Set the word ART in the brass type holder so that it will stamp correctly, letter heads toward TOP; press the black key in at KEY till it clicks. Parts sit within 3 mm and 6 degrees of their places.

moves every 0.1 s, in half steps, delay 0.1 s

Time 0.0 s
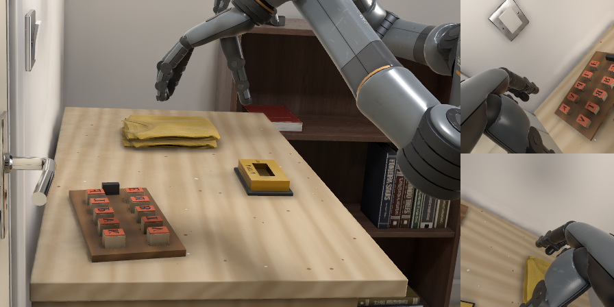C515 R512537660500600500401500513096t517487622i529606624m506607625r482607621e594546699 L492555532501600500599499487096t517513622i529394623m506393625r482393621e563554467

hold
B500500494
B500500479
R500500502 L500500502 B500500461
R503500505 B500500451
B500500454
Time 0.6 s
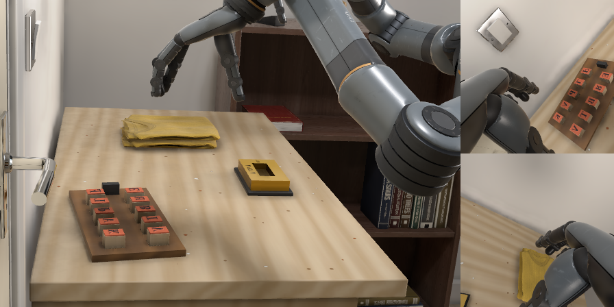C515 R516537666500600500402500519096t517487622i529606623m506607625r482607621e600546701 L489555540501600501598499482096t517513622i529394623m506393625r482393621e557554471

L501498502 B500500468
hold
R497498492 L499500492
R495500493
hold
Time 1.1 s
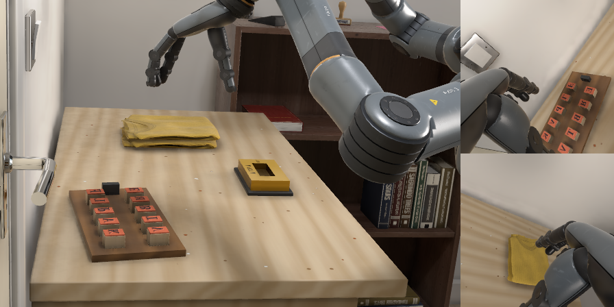C515 R526537678500600500404500528096t517487622i529606623m506607625r482607621e613546704 L487555555501600500596499472096t517513622i529394623m506393625r482393621e547554480

hold
hold
L500500500
hold
hold
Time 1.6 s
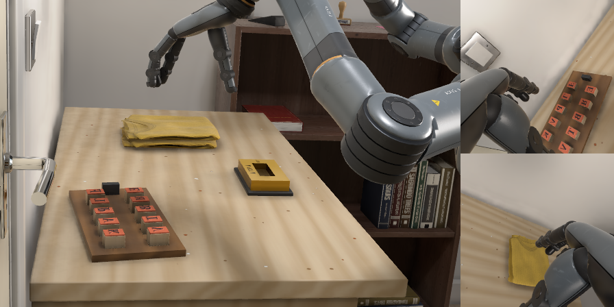C515 R525537678500600500404500528096t517487622i529606623m506607625r482607621e612546704 L487555554501600500596499472096t517513622i529394623m506393625r482393621e548554479

hold
hold
Lr500504501
Lr502523500
Lr505557482
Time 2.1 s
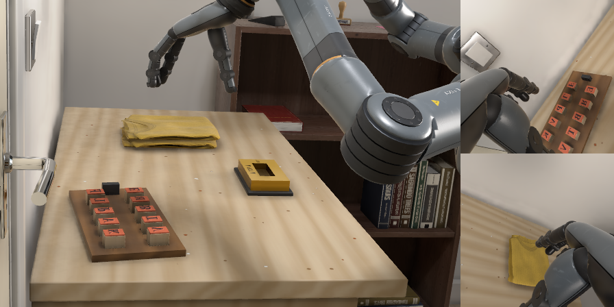C515 R526537678500600500404500528096t517487622i529606623m506607625r482607621e612546704 L487555554501600500596499472096t517513622i529394623m506393625r482394621e548554479

Lr504559456
Lr502538451
hold
hold
Lr500500494
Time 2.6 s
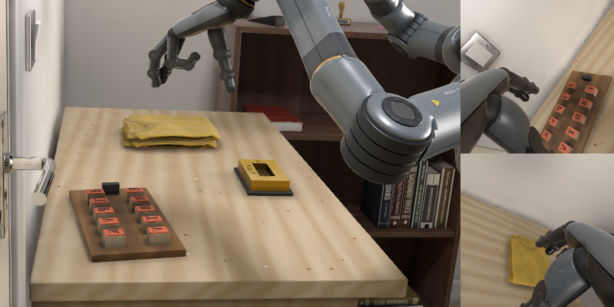C515 R526537678500600500404500528096t517487622i529606623m506607625r482607621e612546704 L487555554501600500596499472096t517513622i529394623m506393625r487460573e548554479

hold
L499502503
L497508510500498500500e498494501
L493516517499494498500e496488501
L492526524499490498500e493484505
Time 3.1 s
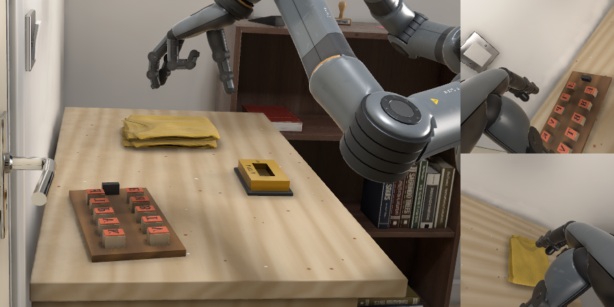C515 R526537678500600500404500528096t517487622i529606623m506607625r482607621e612546704 L487556556501600500596499473096t517513622i529394623m506393625r487460567e547554479

L487532530501488497500e489480510
L485540531501486497500e489478510
L483548529501484497500e489472510
L483554523499482498500e492472507
L480558516500480500500e493468505
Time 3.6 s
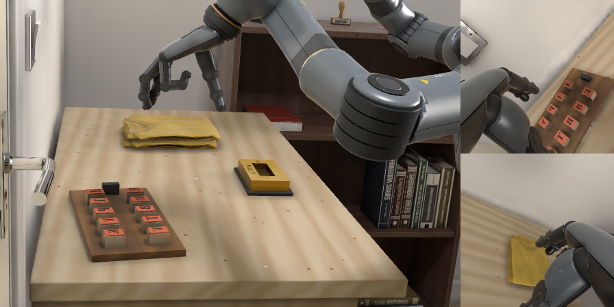C515 R526537678500600500404500528096t517487622i529606623m506607625r482607621e612546704 L483567563504600500599496486096t517513622i529394623m506393625r487460567e545548482

L480560509500478500500e495466504
L478562499501476502500e498464505
L477560489499476503500e499466503
L478556480499476503500e501468502
L481550475501476504500e503470501
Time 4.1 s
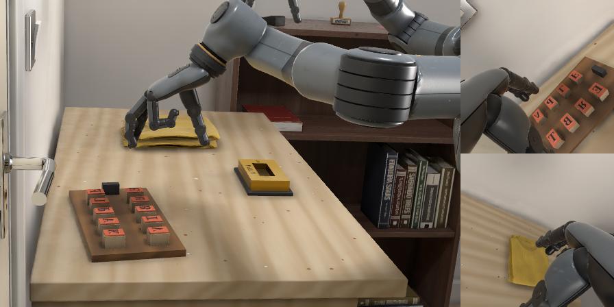C515 R526537678500600500404500528096t517487622i529606623m506607625r482607621e612546704 L477583563504600499600496508096t517513622i529394623m506393625r487460567e543539484

L483546470501478504500e503476501
L485538469499482504500e504480499
L486530473499486504500e504482499
L490522478501488502500e504484499
L495512485501492502500e502492499
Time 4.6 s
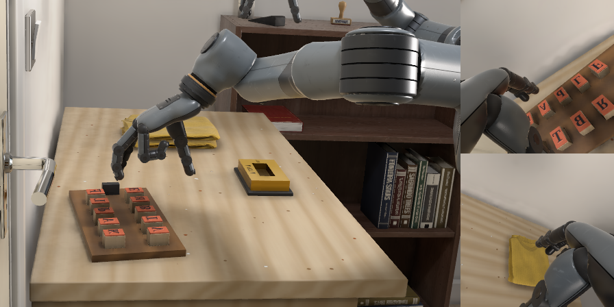C515 R526537678500600500404500528096t517487622i529606623m506607625r482607621e612546704 L473594556500600500597500525096t517513622i529394623m506393625r487460567e544533484

L497506492e500500500
hold
hold
R501498502 L502506499t500497501i500502501m500503500
R501496504e508488504 L502514499t500492502i499508501m500508500
R501490504e514478504 L502520499t500488502i499511501m500512500
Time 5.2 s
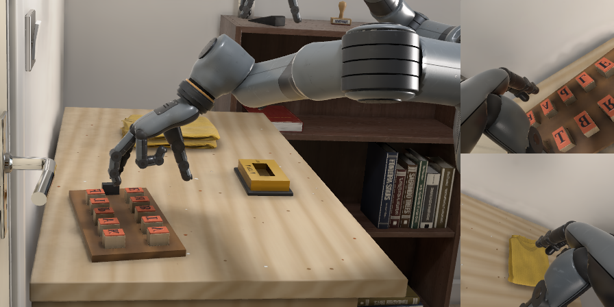C515 R526537678500600500404500528096t517487622i529606623m506607625r482607621e613546704 L472596554500600500596500528096t517512622i529394624m506394625r487460567e544532484

R502486506e514478504 L502520499t500490501i499511500m500512500
R503484509 L502520499t500489500i499511500m500512500
R504484511 L502522499499500498500t500491500i499512500m500512500
R503480514 L503522501t500490500i499512500m500512500
R503478514 L502522499t500489500i500505500m500505500
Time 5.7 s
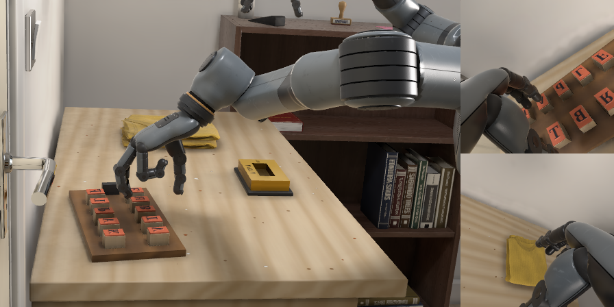C515 R526534680500600500404500528096t517487622i529606623m506607625r482607621e615542704 L472601554500600500596500528070t517497624i527411625m506410625r487460567e544534484

R505476513 L500522500i500505500m500505500
R505476513 L500522500t500499500r500500499
R503478514e502484499 L502522499t501487498i499511499m500510498r500500498
R503480516e506480500 L502522499t500498500i500501500m500502500r500499500
R505478513e511478500 L500522500t500488498i500505499m500506499r500500499
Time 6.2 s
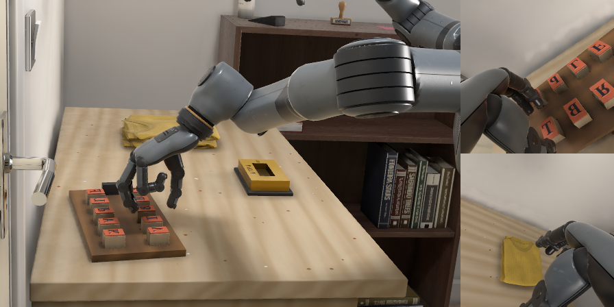C515 R527527684500600500404500528096t517487622i529606623m506607625r482607621e614539704 L473607554501600500596499528045t517484624i526424625m506423624r487460566e543537484

R504480511e508478499 L500520500t499505500i500496500m500497501r500500501
R503484509 L500520500
R501486510 L500518500
R500490506 L500512500
R501494504 L500506500
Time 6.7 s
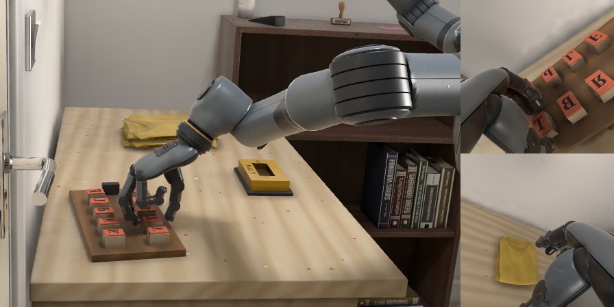C515 R528522687500600500404500528096t517487622i529606623m506607625r482607621e616534704 L473613554501600500596499527045t517484623i526423624m506423625r487460567e542539485

Le498494505
hold
L500500500
hold
hold
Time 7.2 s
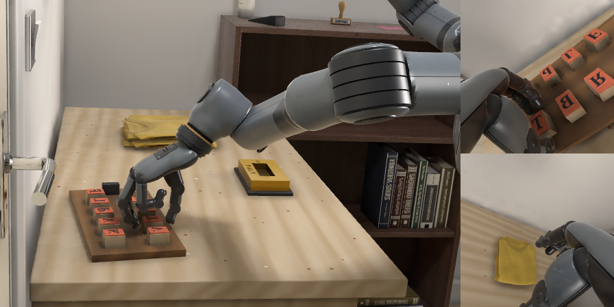C515 R528522688500600500404500528096t517487622i529606623m506607625r482607621e616534704 L473614554501600500596500528046t517485623i526423624m506422625r487460567e542539485

hold
Lt500494500i500505500m500506500
Lt500488500i499511500m500511500
Lt500488500i499511500m500512500
Lt500499500i500500501m500501500
Lt501496499i500500499m500501499r500500499
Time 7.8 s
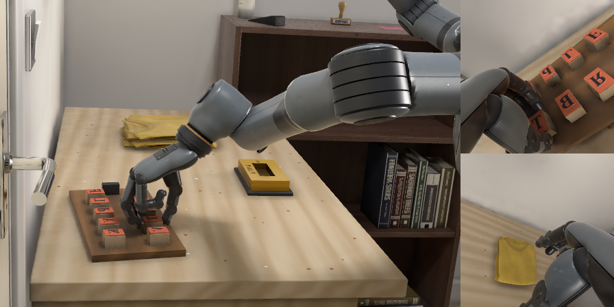C515 R528522688500600500404500528096t517487622i529606623m506607625r482607621e616534704 L473614554501600500596500527029t516476624i526431625m506431625r487460567e542539485

Lt501490498i500503499m500503498r500500497
Lt501488498i500505499m500506498
Lt501490498r500500497
L500488500t501489498i499507499m500508498r500500497
L502466499r500500497
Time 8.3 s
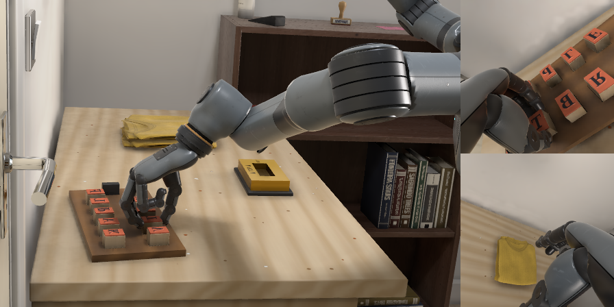C515 R528522687500600500404500528096t517487622i529606623m506607625r482607621e616534704 L473614554501600500596499528028t517475623i526430625m506431624r487460564e542539485

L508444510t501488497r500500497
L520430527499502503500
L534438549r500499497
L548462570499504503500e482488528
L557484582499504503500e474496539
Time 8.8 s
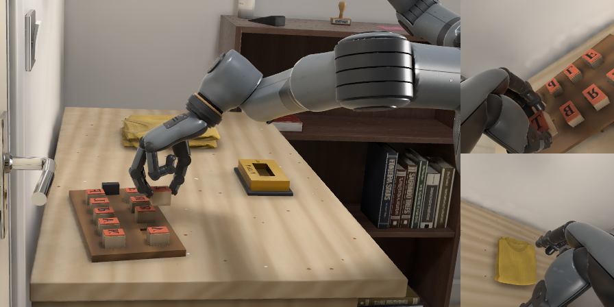C515 R528522687500600500404500528096t517487622i529606623m506607625r482607621e616534704 L477600560499600500596501527027t517475623i526431625m506432625r487460559e542534486

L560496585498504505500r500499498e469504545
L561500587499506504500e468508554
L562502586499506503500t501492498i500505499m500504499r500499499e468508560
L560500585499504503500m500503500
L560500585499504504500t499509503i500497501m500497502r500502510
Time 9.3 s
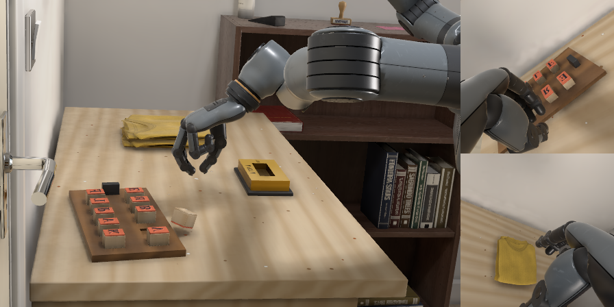C515 R528522687500600500404500528096t517487622i529606623m506607625r482607621e616534704 L493598582495600498597505522009t518463620i525437624m506438623r487458557e534535499

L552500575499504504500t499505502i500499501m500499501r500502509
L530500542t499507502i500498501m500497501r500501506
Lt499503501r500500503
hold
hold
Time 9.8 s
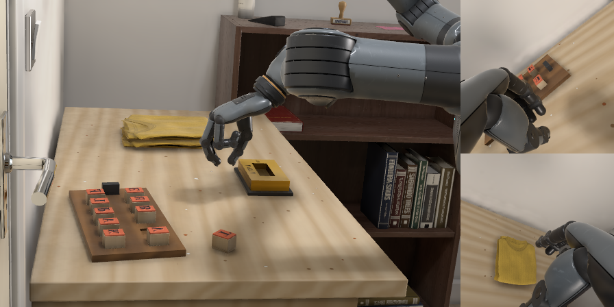C515 R528522688500600500404500528096t517487622i529606623m506607625r482607621e616534704 L503598597492600498598508520016t517469623i525436624m506437624r487460565e530538512

hold
hold
L500500489500516500500t500506500i501494500m500494500
L500500477500534500500t500511500i501488500m500488500
L500500464500556500500t500513500i501487500m500487500
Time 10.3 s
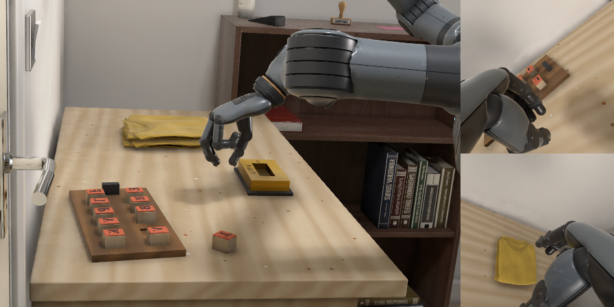C515 R528522688500600500404500528096t517487622i529606623m506607625r482607621e616534704 L503598596493600498599508515020t516472623i525435624m506435624r487460567e530537509

L500500460499576498500
L502500457499586498500e565476390
L502500457499586498500e569470408
L500500458499586498500e567468425
L500500458499584498500e558464448
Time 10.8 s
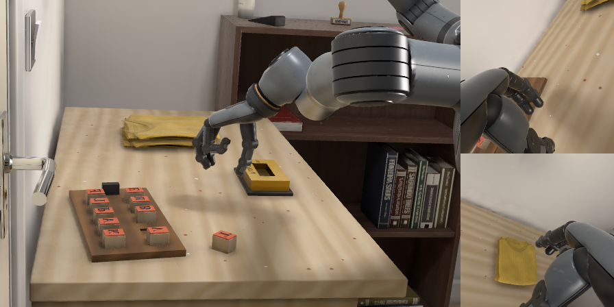C515 R528522687500600500404500528096t517487622i529606623m506607625r482607621e616534704 L503598586494600502587506451046t516484623i526422625m506422624r487460567e544533484

L497498463499576498500e542462468
L498498469499564498500e523470488
L497498473499556498500e513474495
L499500473499556498500
L499498473499558498500
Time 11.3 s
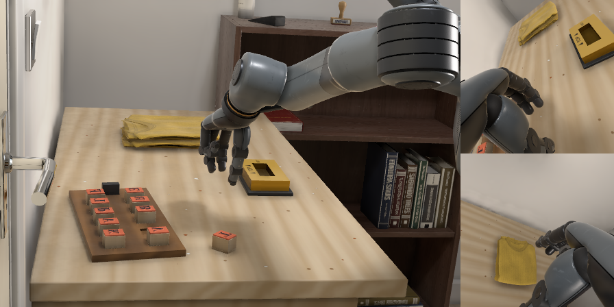C515 R528522687500600500404500528096t517487622i529606623m506607625r482607621e616534704 L503599577497600504543505410046t516485623i526422625m506422624r487460567e553524476

L501498472497560499500
L501500468497570499500e480510516
L502500463497580499500
L501498461497586499500
L500500460497586499500
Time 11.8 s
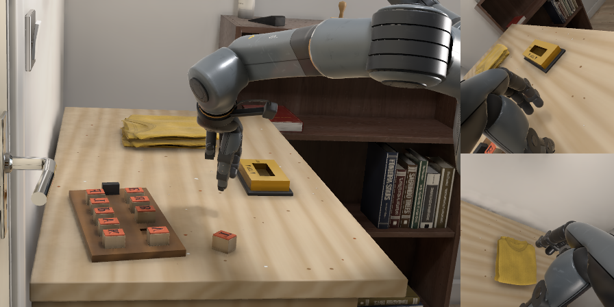C515 R528522687499600500404500528096t517487622i529606623m506607625r482607621e616534704 L503598568500600504478504403046t516485623i526422625m506422624r487460567e550526479

L500502460496586499500e461518539
L500504460496588499500e462514543
L500504460496586499500e466514542
L502506459496586499500e473512537
L500508460494588502500e478510533
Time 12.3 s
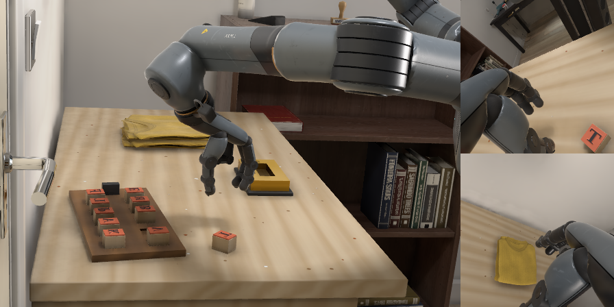C515 R528522687500600500404500528096t517487622i529606623m506607625r482607621e616534704 L503599559501600503419503441046t516485623i526422625m506422624r487460567e541531488

L500510460494588502500e481508530
L501514461496586501500e483508525
L500518464497584503500e490508514
L501522472497576503500e494506508
L501524478496566501500
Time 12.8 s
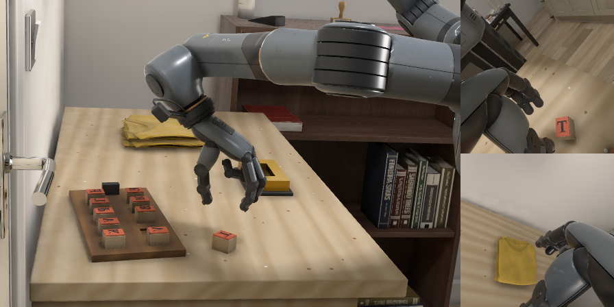C515 R528522688500600500404500528096t517487622i529606623m506607625r482607621e616534704 L503602547501600501403501524046t516485623i526422625m506422624r487460567e537533494

L500522487496546501500
L500518494496524501500
L499510498
hold
L500500500501500502500
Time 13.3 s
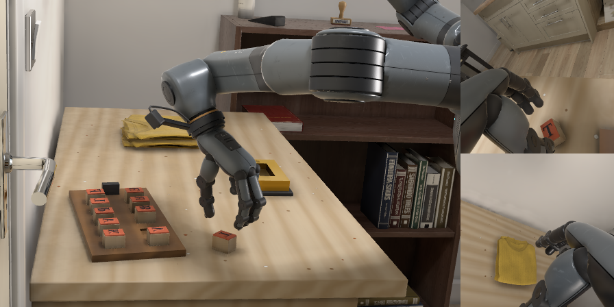C515 R528522688500600500404500528096t517487622i529606623m506607625r482607621e616534704 L503607544500600500418501557046t516485623i526422625m506422624r487460567e536535495

hold
L500498500500500500500
hold
L500502500
L503514501
L504526505
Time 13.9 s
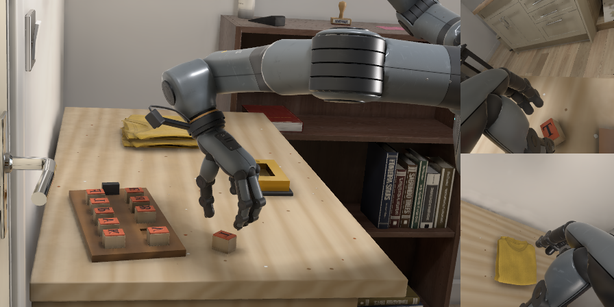C515 R528522688500600500404500528096t517487622i529606623m506607625r482607621e616534704 L503607544500600500418500557046t516485623i526422625m506422624r487460567e536535495

L501534504
L501536502
L502528499
L500516500
L500506500
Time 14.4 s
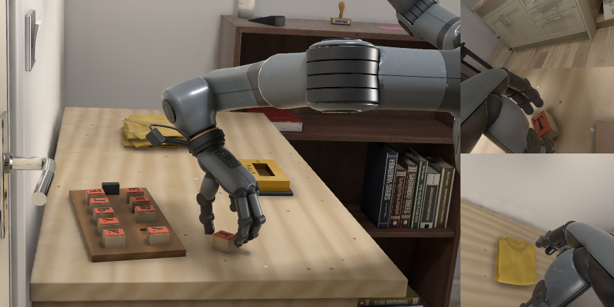C515 R528522688500600500404500528096t517487622i529606623m506607625r482607621e616534704 L504615545500600500418500557046t516485623i526422625m506422624r487460567e535539496

hold
hold
Lt500496500i500502500m500502500
Lt500490500i499508500m500508500
Lt500487500i499512500m500511500
Li499511500m500511500
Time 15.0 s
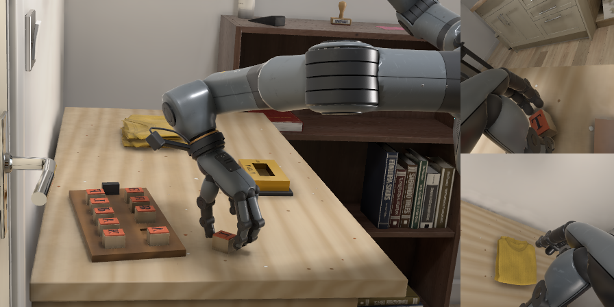C515 R528522687500600500404500528096t517487622i529606623m506607625r482607621e616534704 L504616545500600500418500557040t516481623i526425625m506425624r487460567e535539496

Lt501498500i500501500m500500499
Lt501494498i500501499m500500499r500500498
Lt502488496i500503498m500502498r500500497
Lt501489497m500504499
L500496500t501489498i499507499m500507499r500500497
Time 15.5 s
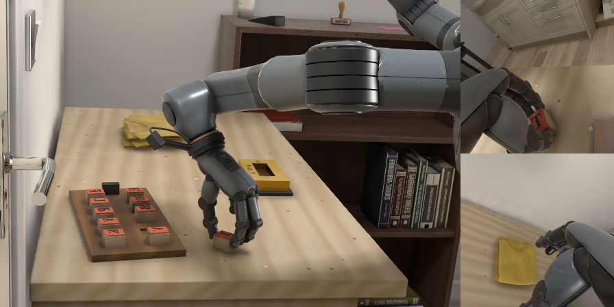C515 R528522687500600500404500528096t517487622i529606623m506607625r482607621e616534704 L504616545500600500418500557028t517474623i526429624m506429624r487460565e535539496

L500478500r500500497
L500454500500498500500r500500497
L503432508500484500500r500500497e505468496
L507424519499466498500e504464501
L511442536499444498500m500505498r500499497e500474506
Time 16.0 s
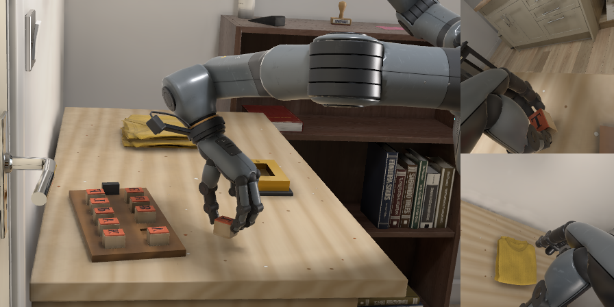C515 R528522687500600500404500528096t517487622i529606623m506607625r482607621e616534704 L504607545500600500415500553028t517475623i526430625m506431625r487460561e536535495

L513466555501426496500
L514484563501418496500
L516494564501416496500t500488497r500499499
L518498564503416497500e509494484
L519500565503414497500e513490478
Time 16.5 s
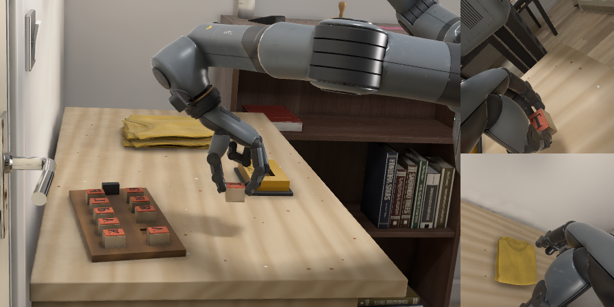C515 R528522688500600500404500528096t517487622i529606623m506607625r482607621e616534704 L507598557502600499400502498028t517475623i526431625m506431624r487459558e536532496

L517500566503414497500e518490472
L517500566504416499500e522490467
L517500566506416498500e526484465
L519502565506414498500e525480470
L518502564504414501500e527472474
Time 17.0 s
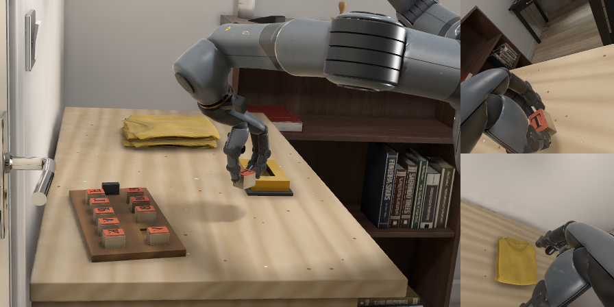C515 R528522687500600500404500528096t517487622i529606623m506607625r482607621e616534704 L512598577504600503436505423027t516474623i526431625m506430624r487458557e541529489

L518500562504418501500e521466486
L516498552506436500500e515460499
L513498538507456502500e508456512
L509500531505464502500e505450521
L507500527503466501500e504444530
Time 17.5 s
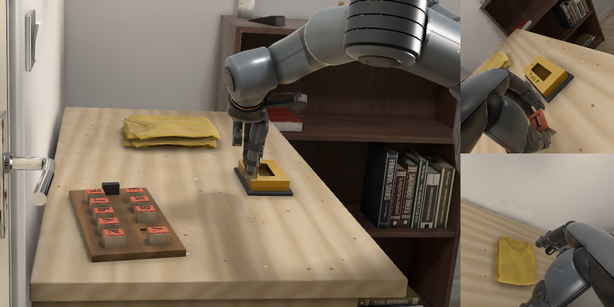C515 R528522688500600500404500528096t517487622i529606623m506607625r482607621e616534704 L516598591501600507495507400027t516474623i526431625m506430624r487458557e545519487

L509500526503468501500t502489497m500506498r500499499e502454529
L511500526503470501500e497482516
L513502525502470499500e490520497
L508502523502468499500e486544490
L506500523504466501500e485546493
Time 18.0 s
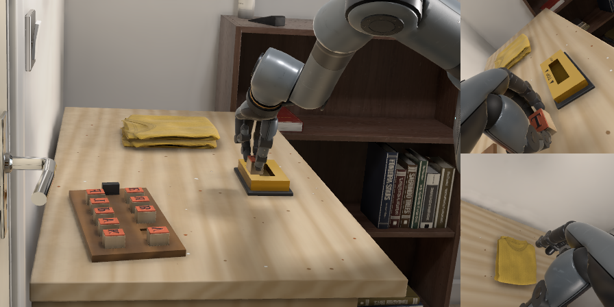C515 R528522688500600500404500528096t517487622i529606623m506607625r482607621e616534704 L518598598498600507522508403027t516474623i526431625m506430624r486457556e544512493

L507498525503466501500
L511500536503454501500
L515500554503432501500
L517500566505418502500
L518498570506416504500e450520634
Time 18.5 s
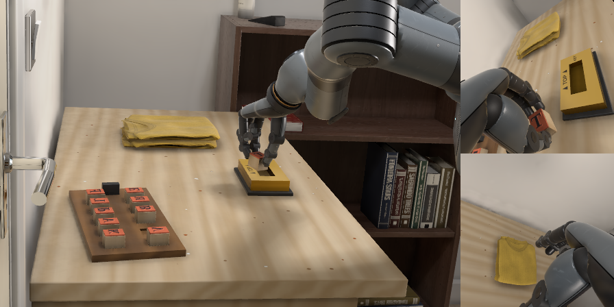C515 R528522687500600500404500528096t517487622i529606623m506607625r482607621e616534704 L521598607494600507563509422027t516474623i526431625m506431624r486457556e537523498

L520502569503416503500e464506655
L520504569501416502500
L520508563499422503500
L517510553499430503500
L513514538499450503500
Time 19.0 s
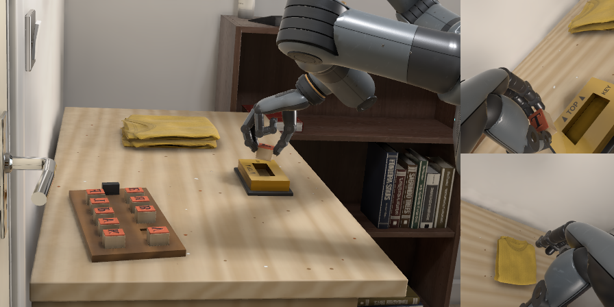C515 R528522688500600500404500528096t517487622i529606623m506607625r482607621e616534704 L525599624488599503597512481027t516474623i526431625m506431624r486457556e529529537

L510516522498472501500
L506510511498488501500
L501504504
hold
hold
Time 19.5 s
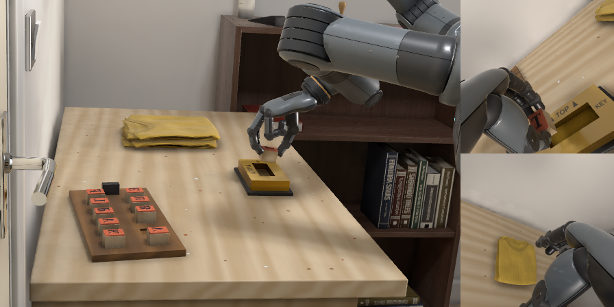C515 R528522688500600500404500528096t517487622i529606623m506607625r482607621e616534704 L527602631486599498598514513027t516474623i526431625m506431624r486457556e532533551

L499506498
L499510496
L499514496502502499500e499500496
L499516498501502497500e499500498
L500516500
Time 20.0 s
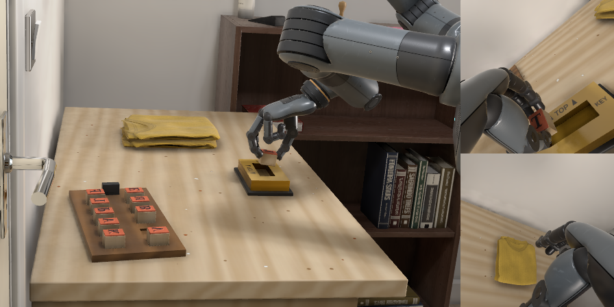C515 R528522688500600500404500528096t517487622i529606623m506607625r482607621e616534704 L527604631486599498598514512027t516474623i526431625m506431624r486457556e532534551

L500516500
L500514500
L502512499502500499500
L504508501501500497500
L504504501500500494500
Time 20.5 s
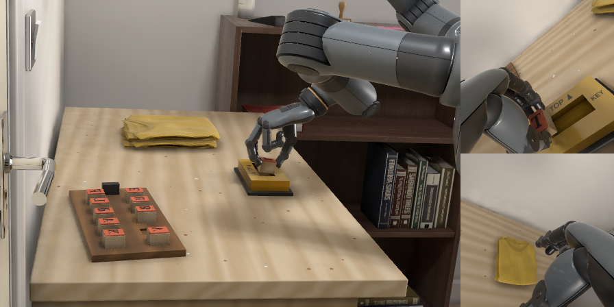C515 R528522688500600500404500528096t517487622i529606623m506607625r482607621e616534704 L527608631487599498598513512027t516474623i526431625m506431624r486457556e531535551

L500504500502500487500
L495506498504500482500
L494508496503500484500
L496512495500500489500
L498512494500500494500
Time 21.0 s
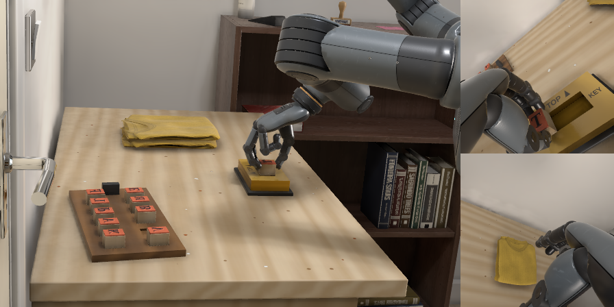C515 R528522687500600500404500528096t517487622i529606623m506607625r482607621e616534704 L527609630498600501599501513027t517474623i526430625m506430624r486457556e530537548

L500506494
L501504496
L501504497
hold
L500502500
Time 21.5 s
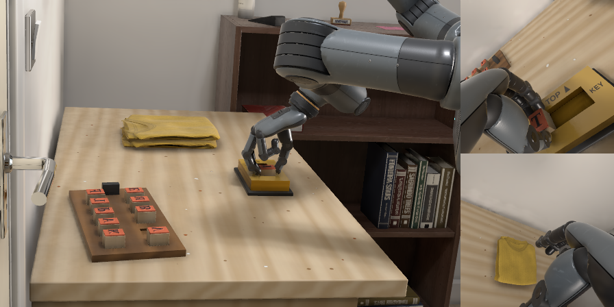C515 R528522688500600500404500528096t517487622i529606623m506607625r482607621e616534704 L527611629501600501599499512027t517474623i526430625m506430624r486457556e530538546

hold
hold
Lt500495499i500503499m500503499
Lt500499500i500501500m500501500
Lt500501500i500499500m500499500
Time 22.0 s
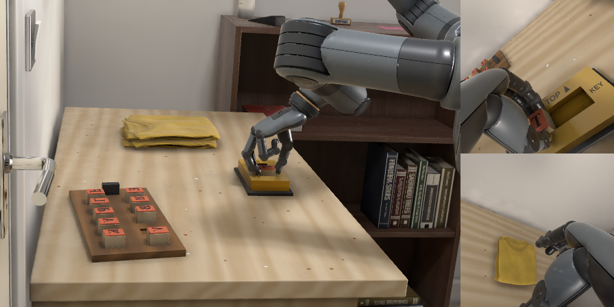C515 R528522688500600500404500528096t517487622i529606623m506607625r482607621e616534704 L527612629501600501599499512028t517474623i526430625m506430624r486457556e530538546

Lt500501500i500498500m500498500
Lt500502500i500497500m500497500
Lt500502500i500496500m500497500
Lt500507500i501492500m500492500r500501504
Li501491500m500492500r500501505
